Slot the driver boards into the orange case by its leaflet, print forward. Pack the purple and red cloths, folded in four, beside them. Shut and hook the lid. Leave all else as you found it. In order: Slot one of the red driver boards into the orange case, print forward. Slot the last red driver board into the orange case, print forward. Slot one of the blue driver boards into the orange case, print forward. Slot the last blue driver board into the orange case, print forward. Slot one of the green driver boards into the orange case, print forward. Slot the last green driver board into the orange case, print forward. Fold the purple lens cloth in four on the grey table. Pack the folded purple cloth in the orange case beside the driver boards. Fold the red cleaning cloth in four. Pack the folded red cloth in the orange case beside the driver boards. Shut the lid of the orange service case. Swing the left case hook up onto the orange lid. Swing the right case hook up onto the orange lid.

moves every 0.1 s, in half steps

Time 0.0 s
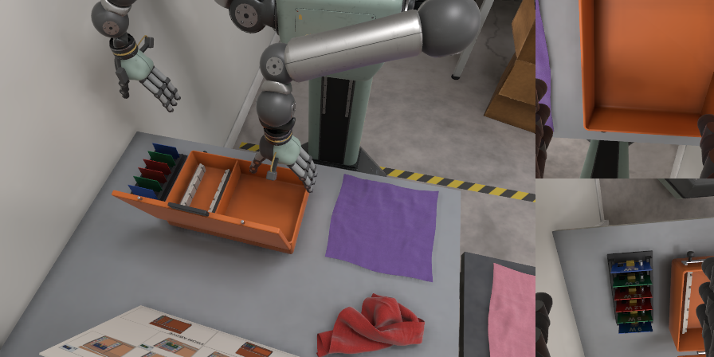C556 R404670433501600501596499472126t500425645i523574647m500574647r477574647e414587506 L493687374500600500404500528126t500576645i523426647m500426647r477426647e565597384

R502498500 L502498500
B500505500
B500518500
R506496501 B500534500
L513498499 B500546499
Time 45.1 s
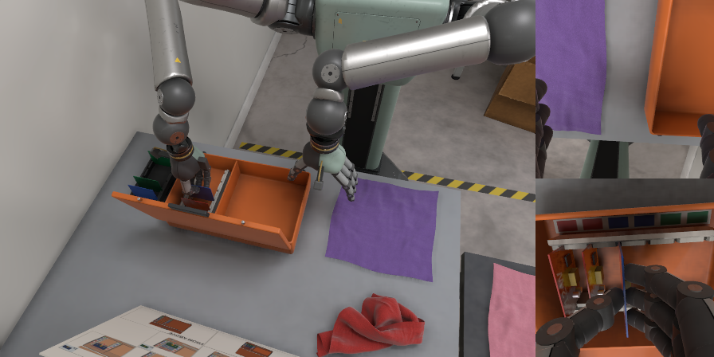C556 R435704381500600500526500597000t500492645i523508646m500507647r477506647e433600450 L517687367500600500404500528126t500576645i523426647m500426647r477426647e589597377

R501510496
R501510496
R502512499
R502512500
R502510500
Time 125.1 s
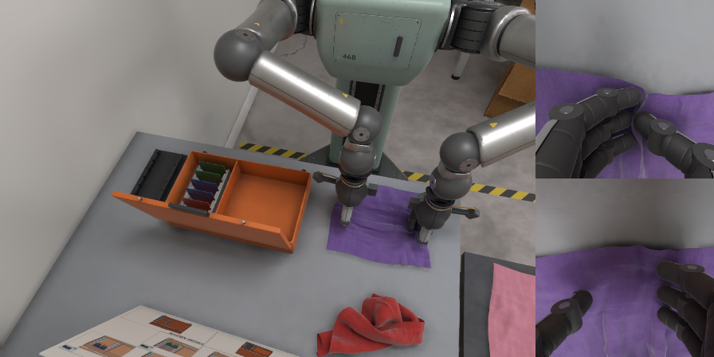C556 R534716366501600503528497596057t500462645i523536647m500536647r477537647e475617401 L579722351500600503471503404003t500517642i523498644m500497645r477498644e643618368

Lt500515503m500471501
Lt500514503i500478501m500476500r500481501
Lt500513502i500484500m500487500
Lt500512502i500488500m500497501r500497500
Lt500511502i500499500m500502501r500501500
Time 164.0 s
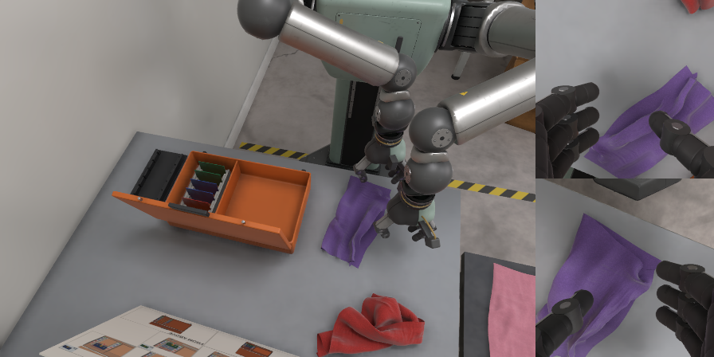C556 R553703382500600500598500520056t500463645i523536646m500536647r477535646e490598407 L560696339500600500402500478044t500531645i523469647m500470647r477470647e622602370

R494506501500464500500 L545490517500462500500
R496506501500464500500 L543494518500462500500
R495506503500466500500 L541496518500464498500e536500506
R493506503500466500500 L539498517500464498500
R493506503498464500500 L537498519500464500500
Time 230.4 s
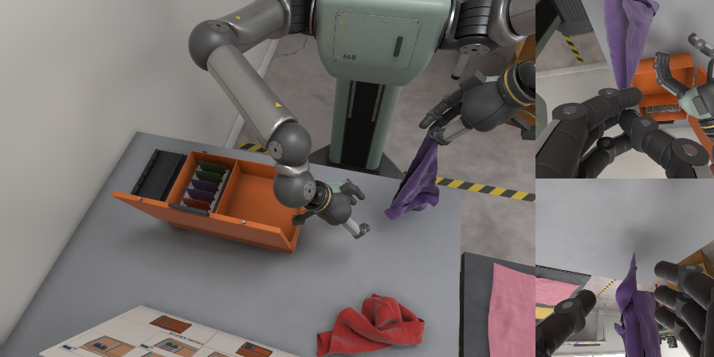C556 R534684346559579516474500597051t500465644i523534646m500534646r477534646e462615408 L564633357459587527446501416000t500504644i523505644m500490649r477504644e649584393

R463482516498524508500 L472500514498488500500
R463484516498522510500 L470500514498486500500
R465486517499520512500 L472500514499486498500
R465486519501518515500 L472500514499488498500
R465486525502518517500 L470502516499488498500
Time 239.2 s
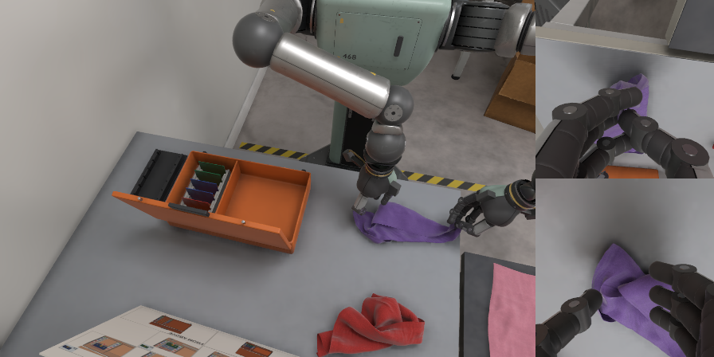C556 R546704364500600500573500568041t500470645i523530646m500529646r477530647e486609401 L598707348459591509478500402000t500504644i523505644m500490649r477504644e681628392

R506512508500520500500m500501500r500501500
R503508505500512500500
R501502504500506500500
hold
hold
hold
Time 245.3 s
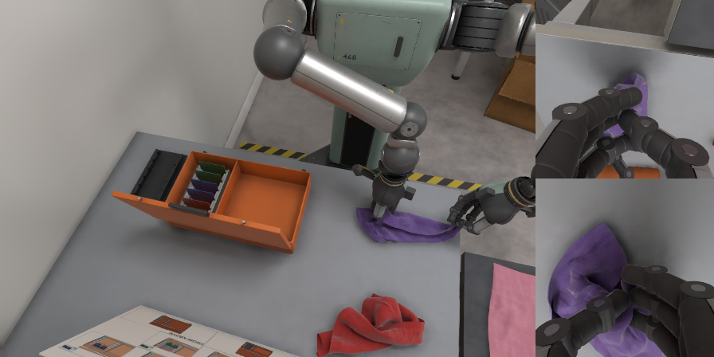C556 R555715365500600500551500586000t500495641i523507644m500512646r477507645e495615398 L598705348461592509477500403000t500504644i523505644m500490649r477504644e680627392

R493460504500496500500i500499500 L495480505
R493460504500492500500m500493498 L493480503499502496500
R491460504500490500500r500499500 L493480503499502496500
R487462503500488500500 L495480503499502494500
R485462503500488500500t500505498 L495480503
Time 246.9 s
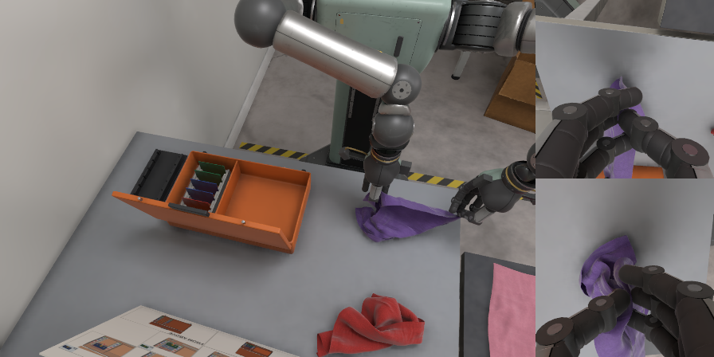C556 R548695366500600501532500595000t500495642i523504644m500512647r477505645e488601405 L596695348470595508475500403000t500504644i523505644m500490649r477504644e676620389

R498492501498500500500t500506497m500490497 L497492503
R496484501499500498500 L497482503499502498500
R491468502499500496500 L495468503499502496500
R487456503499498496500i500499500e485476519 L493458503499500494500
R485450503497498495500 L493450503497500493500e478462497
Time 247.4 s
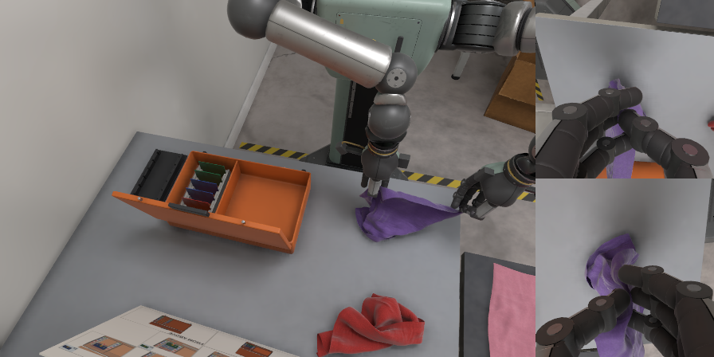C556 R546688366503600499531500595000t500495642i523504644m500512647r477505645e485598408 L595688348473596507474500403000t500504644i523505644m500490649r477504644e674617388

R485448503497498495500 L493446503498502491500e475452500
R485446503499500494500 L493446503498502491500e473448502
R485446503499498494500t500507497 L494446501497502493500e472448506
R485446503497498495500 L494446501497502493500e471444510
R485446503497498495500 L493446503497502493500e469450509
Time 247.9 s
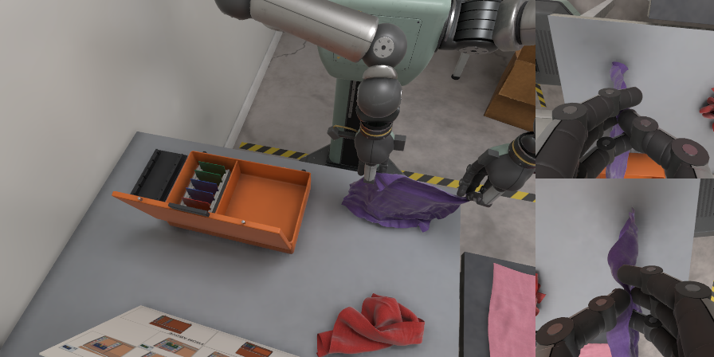C556 R543673366508600497530500596000t500496642i523503644m500512648r477505645e479591414 L594673348480598506473500404000t500503644i523505644m500490649r477504644e667603390

R485446503499500494500r500498499 L493446504497502493500e469452511
R485448503499500496500 L493448503498500491500e466450513
R485448503499498496500 L494448501498500491500e465452510
R485454503497498495500 L494454501499502494500e470464507
R489466502m500489496 L495466503499502496500e476474507
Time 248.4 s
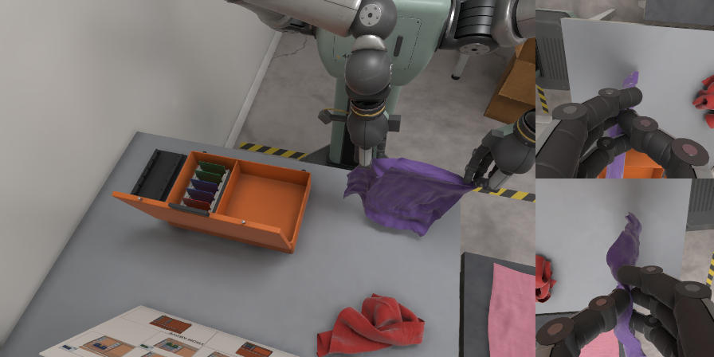C556 R539661366513599496529500596000t500496642i523503644m500512648r477505644e475586420 L592660348486599505471500404000t500503644i523505644m500490649r477504644e660591394

R493478503499500498500e501488515 L495476503e482478508
R498490501
L500496502
hold
R497498503
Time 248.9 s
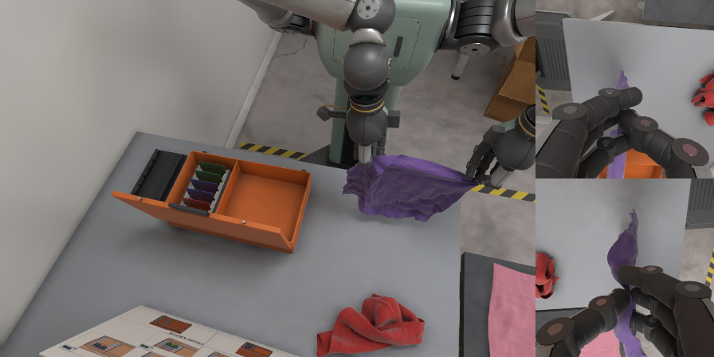C556 R539659365513599496529500596000t500496642i523503644m500512648r477505644e475584422 L592659348486599504471500404000t500503644i523505644m500490649r477504644e658588395

hold
hold
hold
hold
R497498503
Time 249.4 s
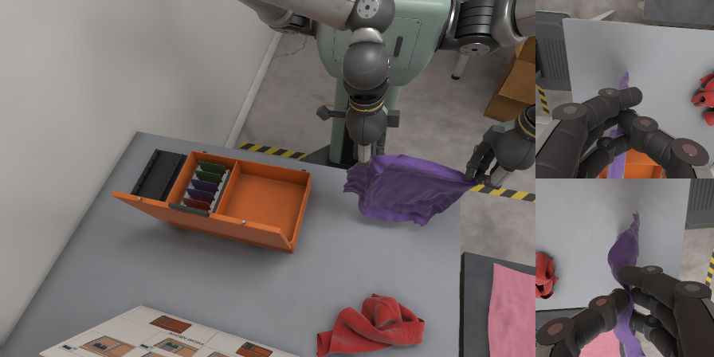C556 R539659365513599496529500596000t500496642i523503644m500512648r477505644e475584422 L592659348486599504471500404000t500503644i523505644m500490649r477504644e658588395

hold
hold
hold
hold
hold
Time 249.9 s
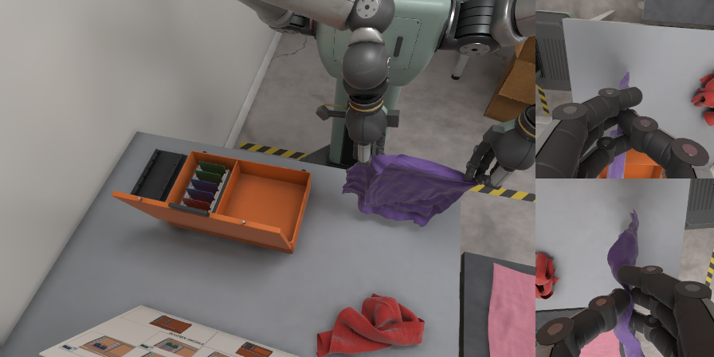C556 R539658366513599496529500596000t500496642i523503644m500512648r477505644e475584422 L592659348486599504471500404000t500503644i523505644m500490649r477504644e658588395

hold
hold
hold
hold
hold
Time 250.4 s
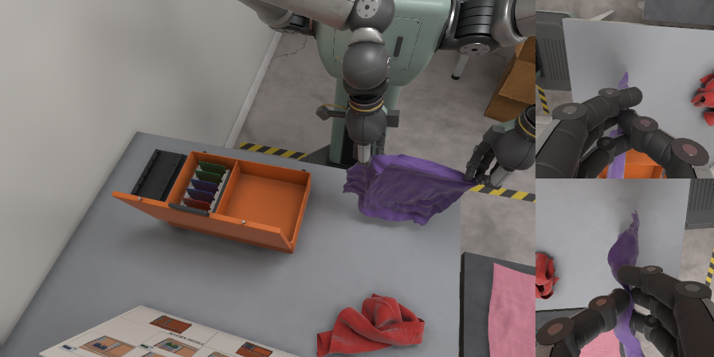C556 R539658366513599496529500596000t500496642i523503644m500512648r477505644e475584422 L592659348486599504471500404000t500503644i523505644m500490649r477504644e658588395

hold
hold
hold
hold
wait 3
R497500503500498500500 L498498508500498498500
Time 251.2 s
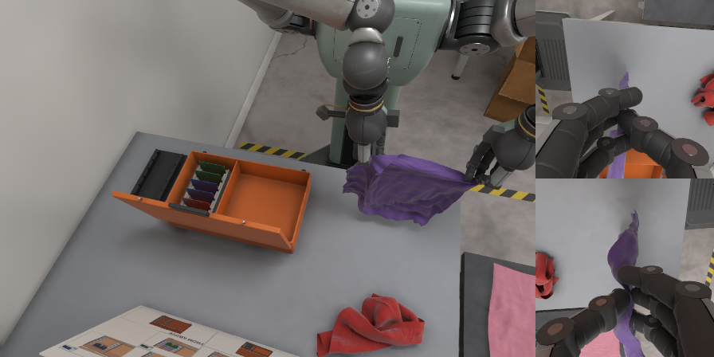C556 R539658366513599496529500596000t500496642i523503644m500512648r477505644e475584422 L592659348486599504472500404000t500503644i523505644m500490649r477504644e658588395

R493502504500494500500 L495496513500494498500
R488506506500490500500 L492496525498490500500
R485506505500486500500 L490496535498486500500
R482508506500484500500 L489494539500484500500
R480508506500482500500 L489494539500482500500
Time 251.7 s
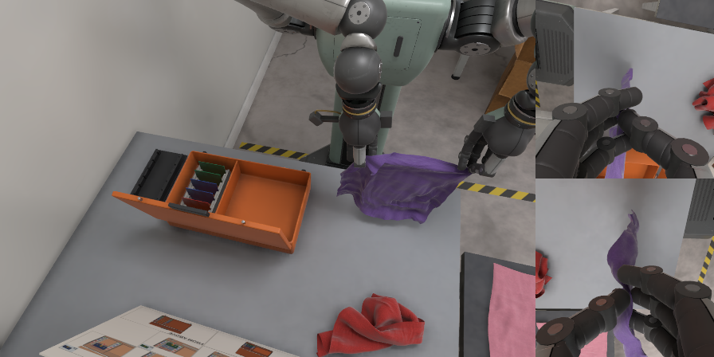C556 R535661366514599498517500599000t500496642i523503644m500512648r477505644e473585423 L590658355486599502483500401000t500503644i523505644m500490650r477504644e660589396

R479510503500482500500 L489496540500482500500
R481508504498482500500 L489496540500482500500
R480508506498482500500 L489494540500482500500
R480508506500482500500 L487494540500482500500
R480510506500482500500 L486494542500482500500e504494509
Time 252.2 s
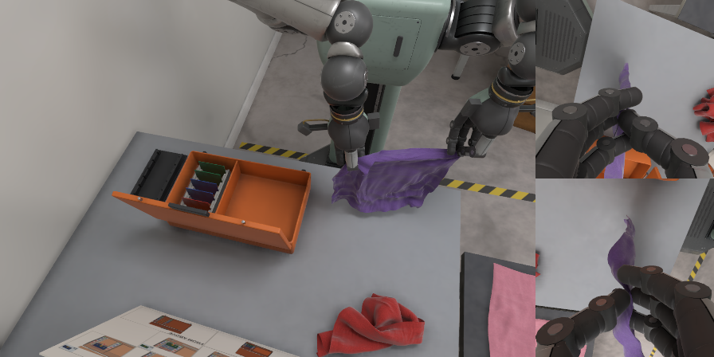C556 R530663367514599500500500600000t500496642i523503644m500512648r477505644e469585424 L587657365486599499500499400000t500503644i523505644m500490650r477504644e664590399

R481510504500482500500 L489496540502482500500
R481508504500482500500 L489496539502482500500
R483508504500484500500 L490496535500484500500
R486506505500490500500 L494496527500490500500
R491502504500494500500 L495496519500494498500
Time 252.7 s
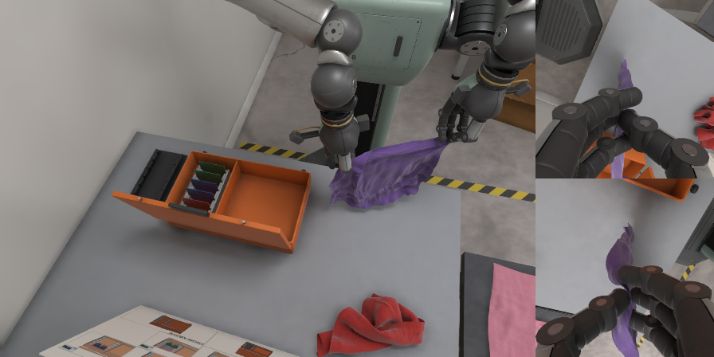C556 R527666367514599502486500599000t500496642i523503644m500512648r477505644e467586425 L584656374486599498513500401000t500503644i523505644m500490650r477504644e665589401

R495500503 L498498510500496498500
hold
hold
hold
hold
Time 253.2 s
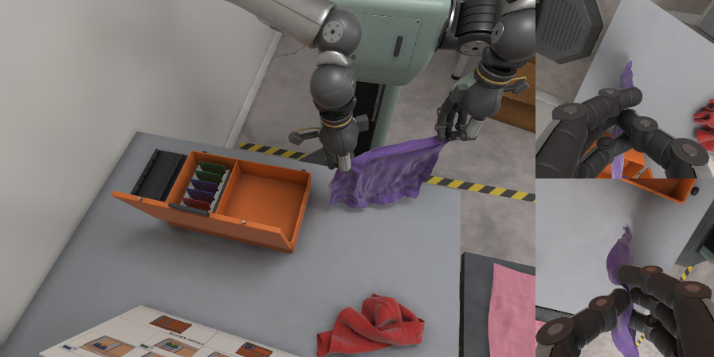C556 R526666367514599503485500599000t500496642i523503644m500512648r477505645e467586425 L584656374486599498515500401000t500503644i523505644m500490650r477504644e665589401

hold
hold
hold
hold
hold
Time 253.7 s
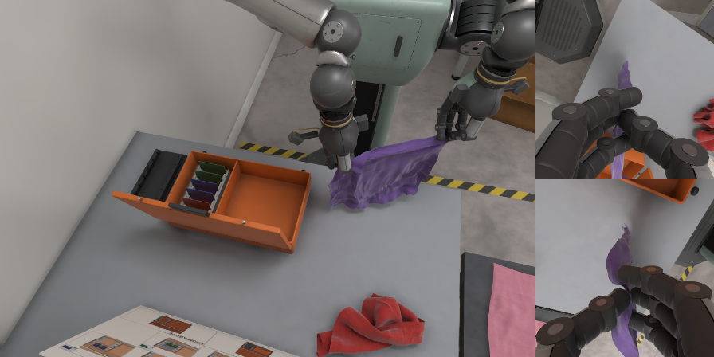C556 R526666367514599503485500599000t500496642i523503644m500512648r477505645e467586425 L584656374486599498515500401000t500503644i523505644m500490650r477504644e665589401

hold
hold
hold
hold
hold
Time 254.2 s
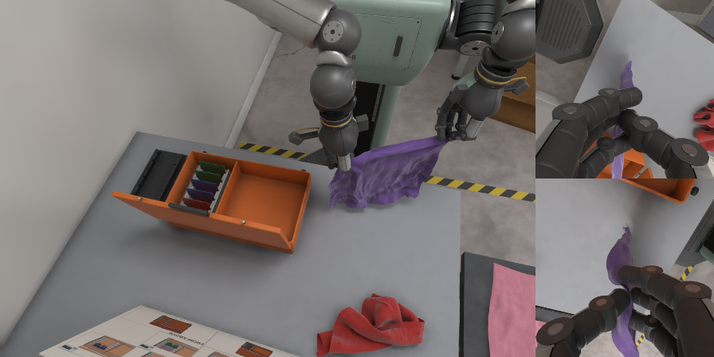C556 R526666367514599503485500599000t500496642i523503644m500512648r477505645e467586425 L584656374486599498515500401000t500503644i523505644m500490650r477504644e665589401

hold
R498504500 L500504498
R499510494 L502510492
R502520484 L502520484
R503530476 L504530474
R503538468 L504536466
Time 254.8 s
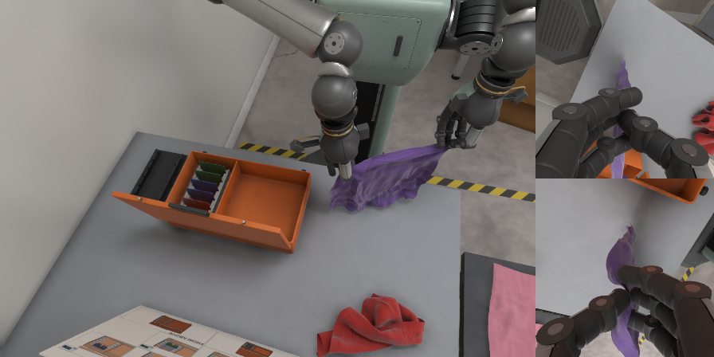C556 R527670364514599503486499599000t500496642i523503644m500512648r477505645e469588422 L584661371487599498515500401000t500503644i523505644m500490650r477504644e664591398

R505542462498500501500 L505540462
R507544461 L505544460e494514480
R505542460 L505542460
R505540460 L506540458
R505540460 L506540458
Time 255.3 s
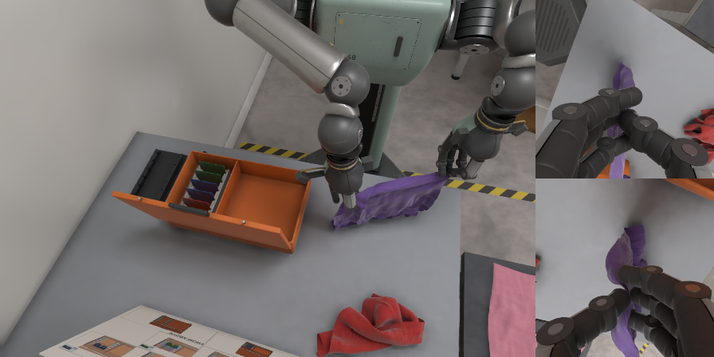C556 R529682353514599502485500599000t500496642i523503644m500512648r477505645e475595413 L586672360486599498515500401000t500503644i523505644m500490650r477504644e663595393

R505540460 L506540456
R504540458 L506540456
R504538458 L506538456
R504536458 L506538456
R504536456 L508536457e486512480
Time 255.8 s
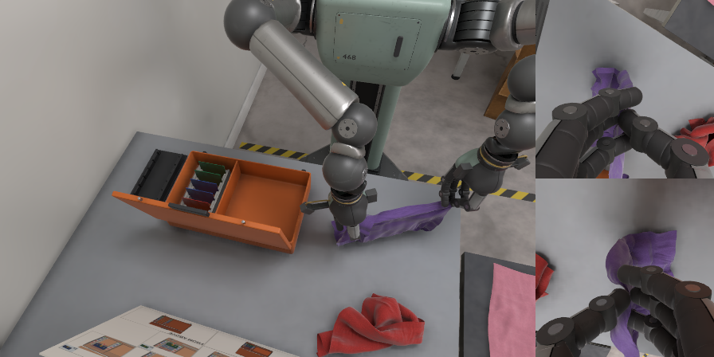C556 R531692341514599502485500599000t500496642i523503644m500512648r477505645e484603405 L587683347487599498515500401000t500503644i523505644m500490650r477504644e660600387

R504536456 L508536455e486510480
R503530460 L506530458
R502524466 L504524464
R501516478 L503516476e496524483
R499508487 L503508488e501524486
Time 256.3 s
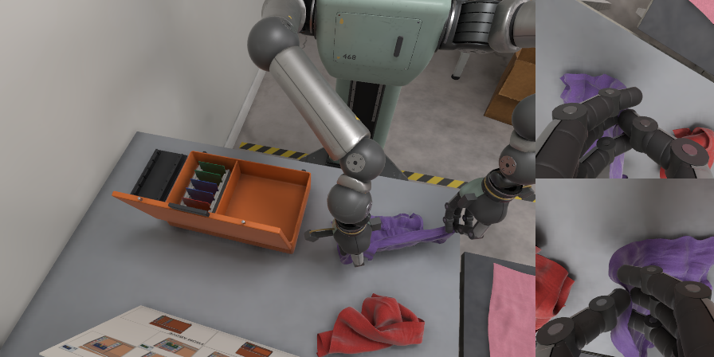C556 R532700330514599502486500599000t500496642i523503644m500512648r477505645e493611400 L589691337487599498515500401000t500503644i523505644m500490650r477504644e657603382

R499504496 L503504497
L500500500500500500500
L500498502
hold
hold
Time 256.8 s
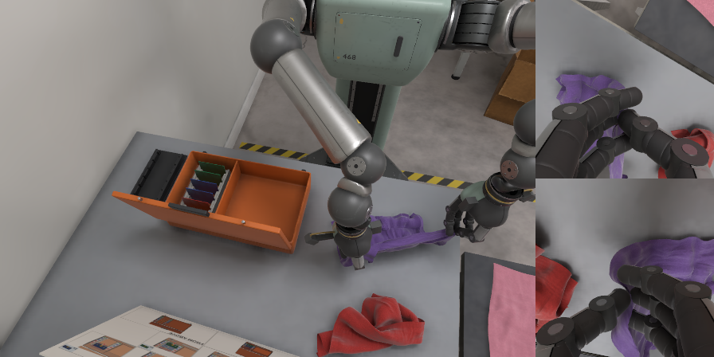C556 R532701329514599502486500599000t500496642i523503644m500512648r477505645e494612399 L589692336486599498515500401000t500503644i523505644m500490650r477504644e658605381

R497498505 L498500508
R498500510 L499502514
R496504518500500502500 L496506526
R495506521 L494512534500500498500
R496508526500500502500 L495518538
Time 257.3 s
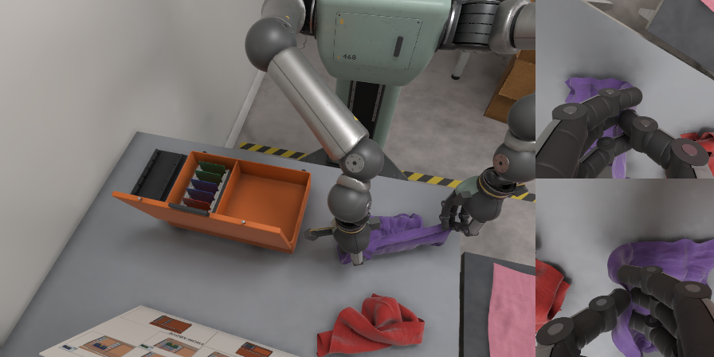C556 R532702332513599502485500599000t500496642i523503644m500512648r477505645e492611400 L589694341487599498515500401000t500503644i523505644m500490650r477504644e659606381

R496510526500500502500 L495520540499500496500
R496512526500500502500 L495522540
R495512523500500502500 L495524540501500496500
R495514521500500502500 L496524536
R497516522500500502500 L496526534500500498500
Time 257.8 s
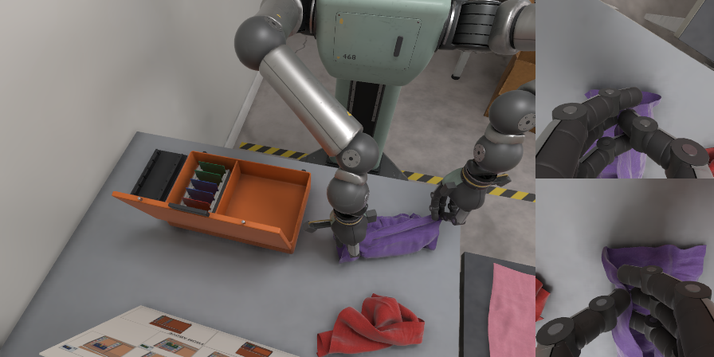C556 R531706338511599501485500599000t500496642i523503644m500512648r477505645e487611401 L587701351490599498515500401000t500503644i523505644m500490650r477504644e660608381

R497516520500500502500e498498501 L496530534500500498500
R495518519500500502500e500502500 L497532532501500496500e490504489
R496520518499500504500 L497532530e486502491
R496522518 L497534530501500496500e489512487
R496520516 L498534526e493526484
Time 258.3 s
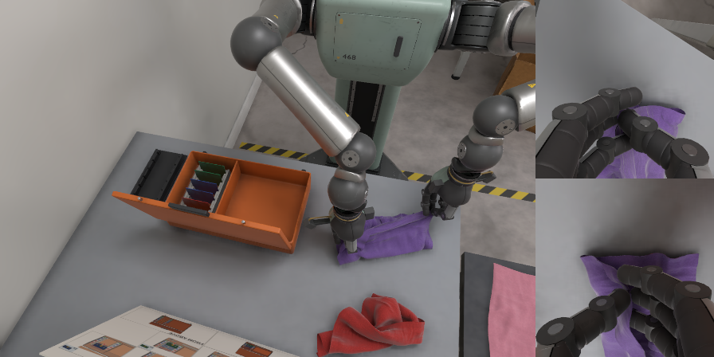C556 R530712342508600501485500599000t500496642i523503644m500512648r477506645e485611401 L586710358492600499515500401000t500503644i523505644m500490650r477504644e658610378

R495520511500500502500 L499532522e495530485
R496514507 L500524516500500498500e497524487
R497508505 L502514511
Rr500496499 L501506506
hold
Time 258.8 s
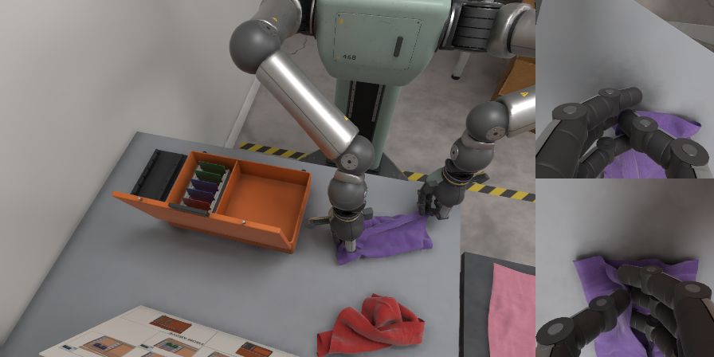C556 R530715344507600501485500599000t500496642i523503644m500512648r477507646e484613401 L586715361493600499515500401000t500503644i523505644m500490650r477504644e658615376

hold
hold
R497502505501502502500 L501504504500500498500
R496508507 L501510506501500496500
R496512509499500504500 L500514508
R495512511 L500516510501500496500
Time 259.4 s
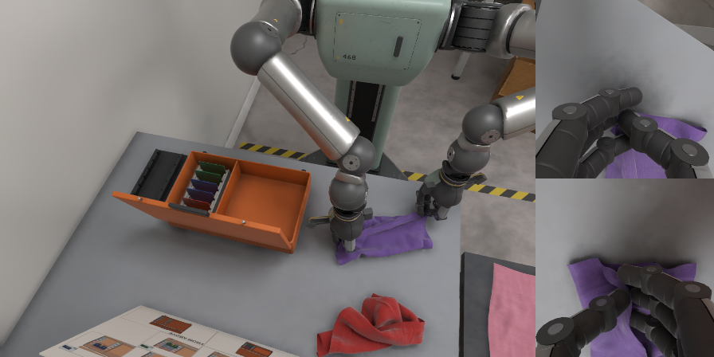C556 R530717345505600501485500599000t500496642i523503644m500512648r477507646e484613400 L586717362494600499515500401000t500503644i523505644m500490650r477504644e656616375

R495510511499500504500 L500514510501500496500
R496508509 L500512508501500496500
Rt500503499i500502501m500492497r500498499 Lt500495497i500496501m500511495r500496501
Rt500496501i500506502m500497498r500502500 L501502502t500504499i500489502m500504496r500489502
Rt500491503i500508503m500500499r500505501 Lt500510501i500484503m500499497r500485503
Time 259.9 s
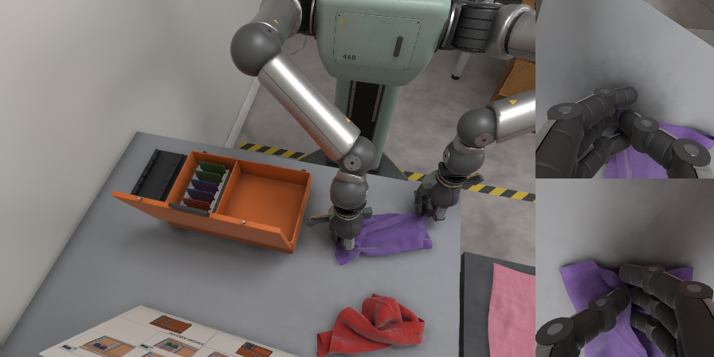C556 R530718346504600501485500599000t500494643i523506645m500511647r477508646e484614400 L586720363496600500515500401000t500505643i523499645m500489649r477498645e655617374

Rt500490503i500507502r500505501 Lt500511502m500498497
R498500501t500492502 Lt500510502r500492501
Rt500496501 Lt500505501
Rt500499500 Lt500501500
Rt500499500i500502500m500501500r500501500 Lt500501500i500497500m500498500r500498500
Rt500497500i500503500m500503500r500503500 Lt500502500i500496500m500497500r500497500
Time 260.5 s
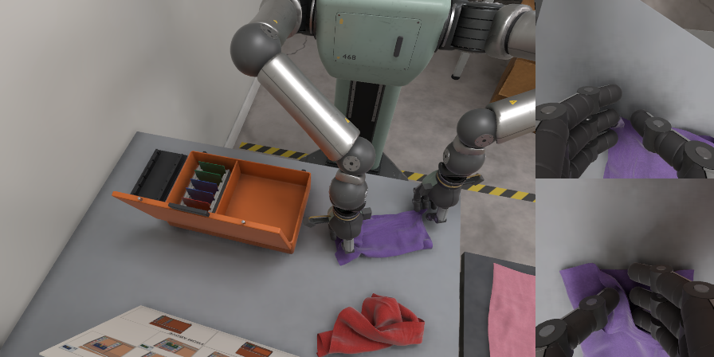C556 R529719346504600501485500599009t500486645i523513647m500512647r477512647e484614400 L586720363496600500515500401010t500515645i523488647m500487646r477487646e655617374

Li500497500
hold
Lt500502500i500498500m500499500r500498500
Rt500497500i500504500m500504500r500503500 Lt500504500i500497500m500497500r500496500
Rr500503500 Li500497500
Ri500503500
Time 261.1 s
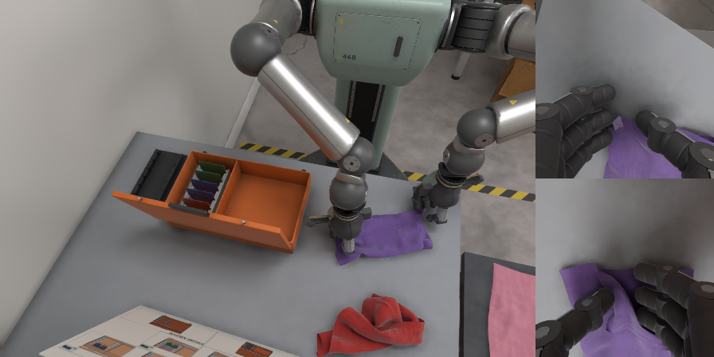C556 R529719346504600501485500599019t500481645i523518647m500518647r477517647e484614400 L586720363496600500515500401019t500519645i523483647m500483646r477482646e655617374

Rm500501500 Lt500501500
hold
Rt500499500m500501500r500501500 Lt500502500i500498500m500498500r500499500
Rt500497500i500502500m500502500r500502500 Lr500498500
Li500498500
hold
R500496502t500499500 Lt500502500i500498500m500498500r500499500
R499488504500500502500t500498500i500502500m500502500r500503500 L500490502t500502500i500498500m500497500r500498500
R497478503t500499500i500501500m500501500r500501500 L501480502499500498500m500498500
R497466505500500502500t500496500i500504500m500504500r500504500 L503466503499500496500t500503500i500497500m500497500r500497500
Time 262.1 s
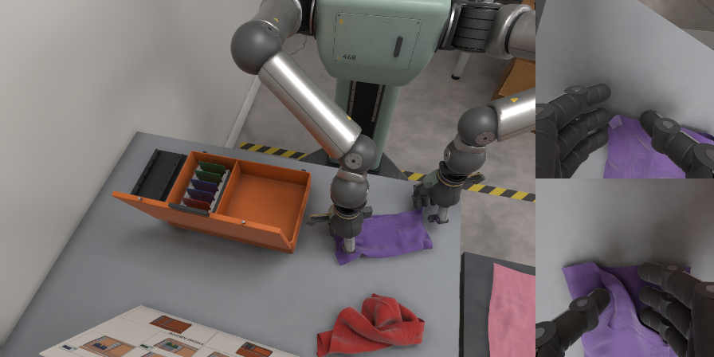C556 R529716346503600501485500599026t500477645i523521647m500521647r477521647e484612401 L587718363497600500515500401027t500523645i523479647m500478646r477479646e655616374

R494454507499500504500t500499500i500501500m500501500r500501500 L503456503t500502500i500499500m500499500r500499500
R491450510t500496500i500504500m500504500r500504500 L503452503501500496500t500504500i500496500m500496500r500496500
R491452512500500502500t500499500i500501500m500501500r500501500 L505452503501500496500t500501500i500499500m500499500r500499500
R487454513t500496500i500504500m500504500r500504500 L505452503t500504500i500496500m500496500r500496500
R484454515t500499500i500501500m500501500r500501500 L507452506t500501500i500499500m500499500r500499500e504474517
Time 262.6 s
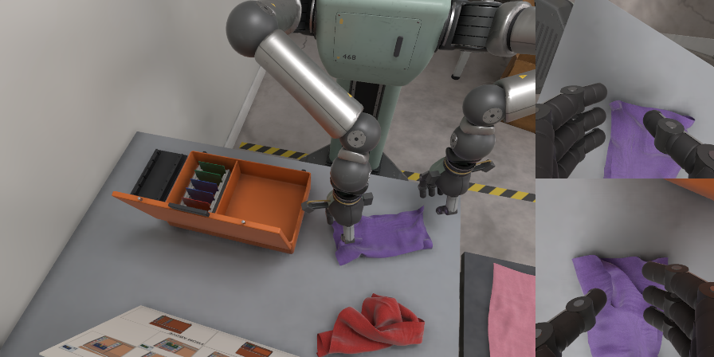C556 R527704348501600500485500599032t500474645i523524647m500524647r477524647e483604405 L588706363499600500515500401033t500526645i523476647m500475647r477475646e656610377

R483456521t500496500i500504500m500504500r500504500 L507454506t500505500i500496500m500496500r500496500
R480458524t500499500i500500499m500501500r500501500 L507456506t500501500i500499500m500499500r500499500
R483468521t500496500i500503500m500504500r500504500 L505464505t500504500i500496500m500496500r500496500
R487478513t500494500i500506500m500505500r500506500 L505474503500500498500t500505500i500495500m500495500r500495500
R492490506i500506500
